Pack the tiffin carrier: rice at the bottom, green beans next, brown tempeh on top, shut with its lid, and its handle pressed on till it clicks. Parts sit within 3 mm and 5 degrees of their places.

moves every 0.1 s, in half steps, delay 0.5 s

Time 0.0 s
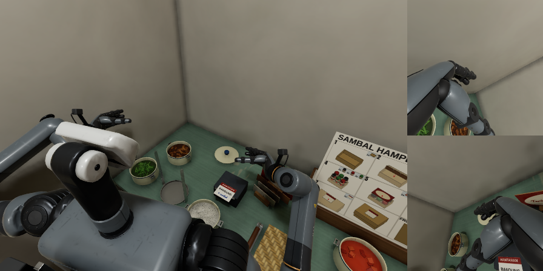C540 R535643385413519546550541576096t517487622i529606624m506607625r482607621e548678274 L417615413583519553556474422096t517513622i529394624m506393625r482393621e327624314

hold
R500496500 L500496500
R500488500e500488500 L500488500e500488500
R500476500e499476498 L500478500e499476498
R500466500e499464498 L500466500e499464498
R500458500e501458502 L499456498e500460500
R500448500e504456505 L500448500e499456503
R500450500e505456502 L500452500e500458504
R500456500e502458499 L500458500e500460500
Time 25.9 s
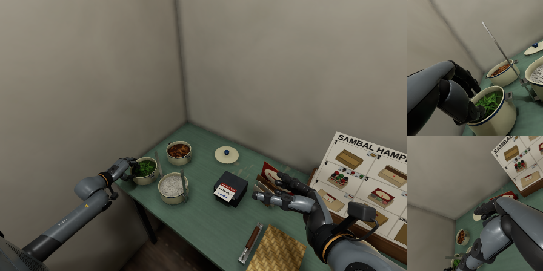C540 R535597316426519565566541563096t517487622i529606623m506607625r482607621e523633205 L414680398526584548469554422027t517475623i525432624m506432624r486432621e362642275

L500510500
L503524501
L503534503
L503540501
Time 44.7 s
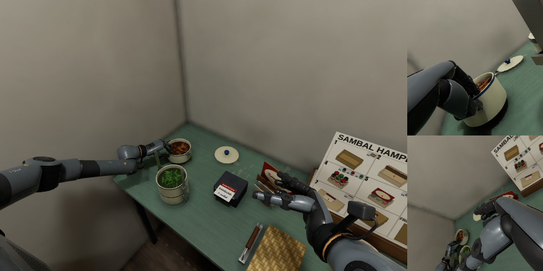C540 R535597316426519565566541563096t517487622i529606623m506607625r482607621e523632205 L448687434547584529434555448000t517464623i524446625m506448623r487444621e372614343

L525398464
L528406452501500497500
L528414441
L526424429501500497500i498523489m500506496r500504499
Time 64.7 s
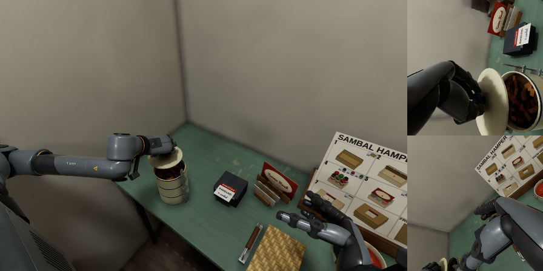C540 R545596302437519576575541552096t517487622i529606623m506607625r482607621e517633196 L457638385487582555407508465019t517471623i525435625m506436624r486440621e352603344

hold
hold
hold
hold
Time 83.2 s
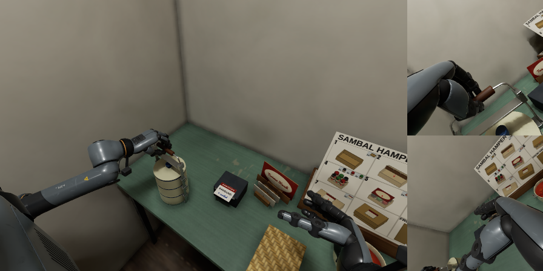C540 R547597303438519576575541552096t517487622i529606623m506607625r482607621e517633196 L459634385543582537439557445011t517467624i525438624m506440624r486442621e348627310

L500508500
L500508500
L499508498
hold
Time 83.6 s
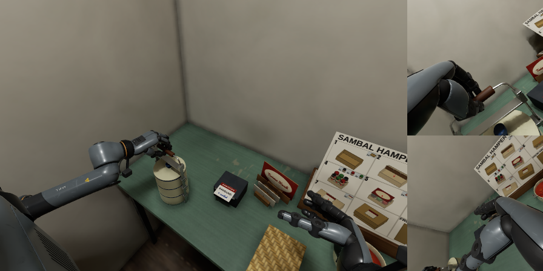C540 R547597303438519576575541552096t517487622i529606623m506607625r482607621e517633196 L459636385543582537439557445011t517467624i525438624m506440624r486442621e349627309

L500502500
L500500500
hold
hold
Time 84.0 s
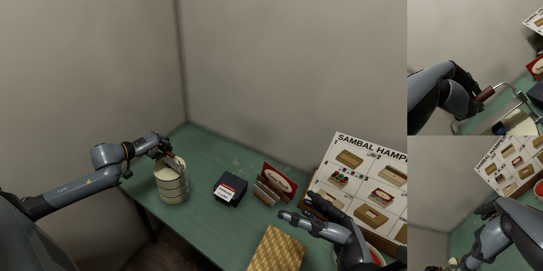C540 R547597303438519576575541552096t517487622i529606623m506607625r482607621e517633196 L459638385543582537439557445011t517467624i525438624m506440624r486442621e349628308

L500500500
L500504500
L500508500
L500508500
L499508498
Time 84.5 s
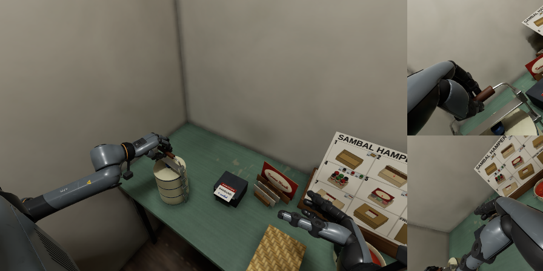C540 R547597303438519576575541552096t517487622i529606623m506607625r482607621e517633196 L459638385543582537439557445011t517467624i525438624m506440624r486442621e349628308

L499508498
L500508500
L500512500
L500514500m500513493
hold
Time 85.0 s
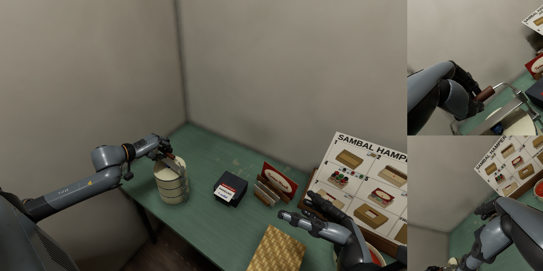C540 R547597303438519576575541552096t517487622i529606623m506607625r482607621e517633196 L459639385543582537439557445011t517467624i525438624m506440624r486442621e349629307

hold
L500506500
L500500500t502469487m500513494
L500496500
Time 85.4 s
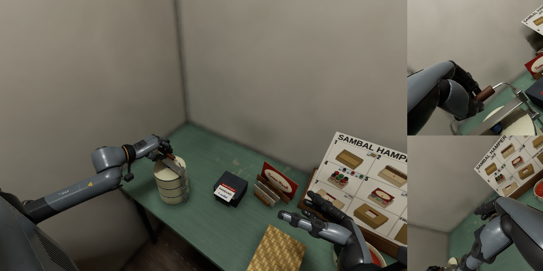C540 R546597303438519576575541552096t517487622i529606623m506607625r482607621e517633196 L459640385543582538439557445011t517466624i525438625m506440624r486442621e350629306

L500494500
hold
L499494498
hold
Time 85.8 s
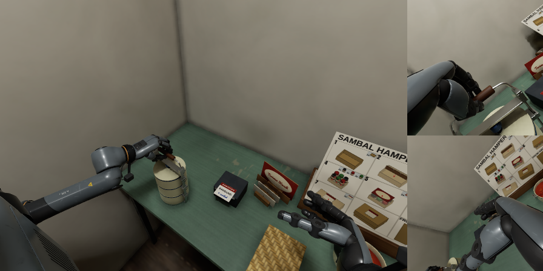C540 R547597303438519576575541552096t517487622i529606623m506607625r482607621e517633196 L459640385543582537439557445011t517466624i525438625m506440624r486442621e350629306

hold
L499498498500500500500
hold
hold
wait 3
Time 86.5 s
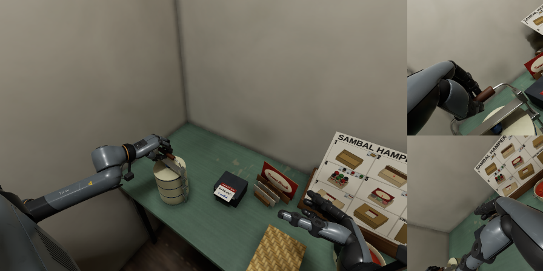C540 R547597303438519576575541552096t517487622i529606623m506607625r482607621e517633196 L459640385543583537439556444011t517467624i525439624m506440624r486442621e350629307

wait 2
Lt502476491i499512495m500508496r500504498
Lt500493498i500504499m500503499r500501500
Lt500501500i500499500m500499500r500499500
L500500500t500501500i500499500m500499500r500498500
Lt500501500i500498500m500498500r500498500
Lt500502500i500498500m500497500r500497500
Lt500507499i501494500m500494500r499492500
Lt500511499i501490500m500490500r499488500
Lt500508499i501493500
Lt499504500
Lt499500500
Lr500499500
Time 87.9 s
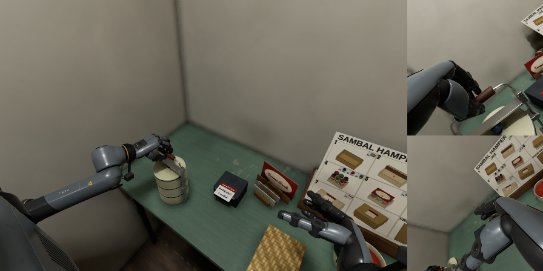C540 R547597303438519576575541552096t517487622i529606623m506607625r482607621e517633196 L459640385543583537439556445018t517471624i525436625m506437624r486439621e350629307

Lt500499500
hold
hold
L496482495t500503500i500496500m500496500r500496500
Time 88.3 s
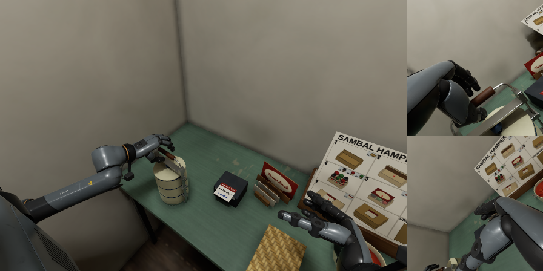C540 R547597303438519576575541552096t517487622i529606623m506607625r482607621e517633196 L459640385543583537439556445035t517479623i526428625m506428624r485428621e350629307

L489464494t500509500i501491500m500491500r499491500
L479450496t500514500i501486500m500486500r499486500
L467446503500498500500t500518500i502483500m500483500r499484500
L441466515500494500500t500517500i502484500m500484500r499484500
L415490525500492500500
L404502530500490500500
L402504530503490501500
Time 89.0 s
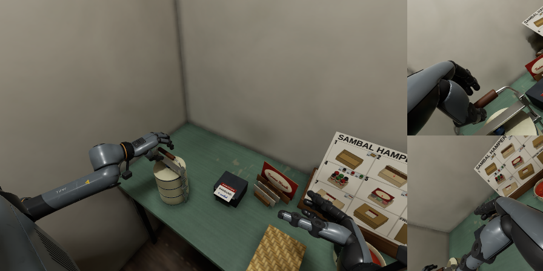C540 R547597303438519576575541552096t517487622i529606623m506607625r482607621e517633196 L457635385543583537439556444045t517484624i526422625m506422624r485422621e346625309

L404506530503490501500
L408508528500490500500
L420506525500490500500
L433504522500492500500
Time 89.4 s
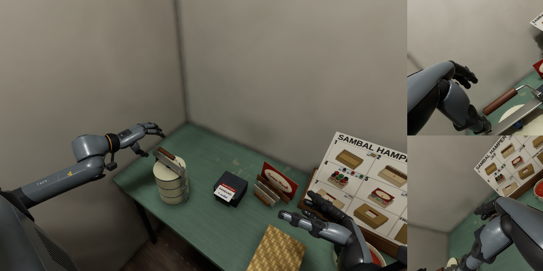C540 R547597303437519576575541552096t517487622i529606623m506607625r482607621e517633196 L443629388541583538441556442082t516502624i528404625m506404624r483404621e336616302

L452502515
L470502510501498502500
L485502506
L496500501500498500500
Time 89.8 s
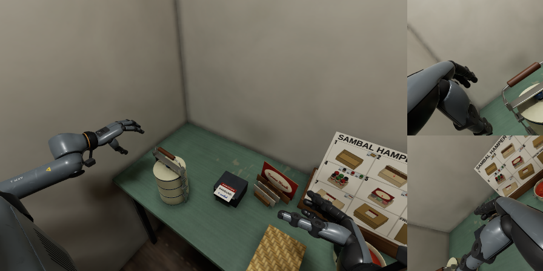C540 R546597303437519576575541552096t517487622i529606623m506607625r482607621e517633196 L424630394539582542445557438083t516503624i528404625m506404624r483404621e330607295

hold
hold
hold
hold
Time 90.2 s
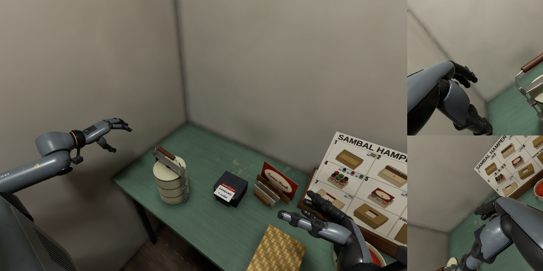C540 R546597303438519576575541552096t517487622i529606623m506607625r482607621e517633196 L412630398537582543447557437083t516503624i528404625m506404624r483404621e327600292

hold
hold
hold
hold
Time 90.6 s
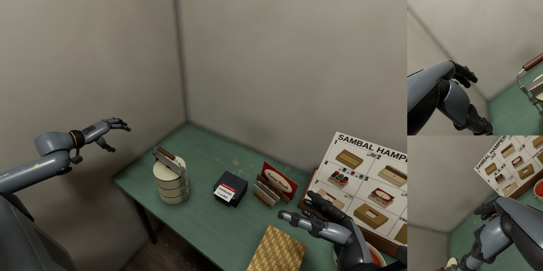C540 R547597303438519576575541552096t517487622i529606623m506607625r482607621e517633196 L412630398537582543448557436083t516503624i528404625m506404624r483404621e327601292

hold
hold
hold
hold
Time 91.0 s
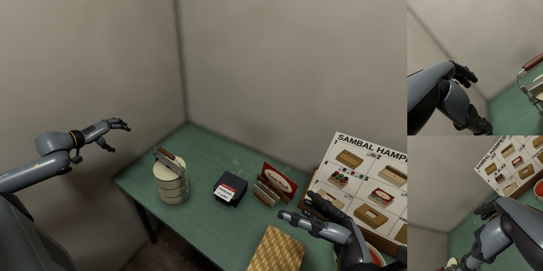C540 R547597303438519576575541552096t517487622i529606623m506607625r482607621e517633196 L412630398536582543448557436083t516503624i528404625m506404624r483404621e327601292

hold
hold
